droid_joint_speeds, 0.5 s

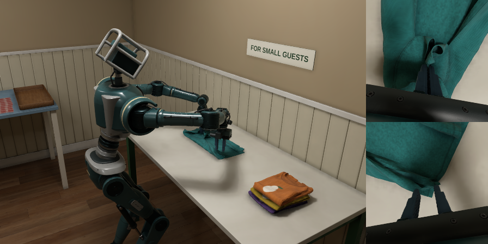R joints 92 42 -106 89 92 -75 13, 508 -226 57, 0 0 -100, 55 -83 0, 29. L joints 84 9 -98 55 90 -80 -40, 573 55 40, 0 1 -100, -100 -6 0, 2. Torso joints 361. Base. Camera -471 -1502 874, 46 80 -38, 86 -50 0

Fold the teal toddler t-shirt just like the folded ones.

[-0.04, 0.01, 0.02, 0.02, -0.02, 0.01, 0.56, 0.71, 0.00, 0.00, 0.00, 0.00, 0.00, 0.00, 0.00, 1.00, 0.000, 0.000, 0.000, 0.000]
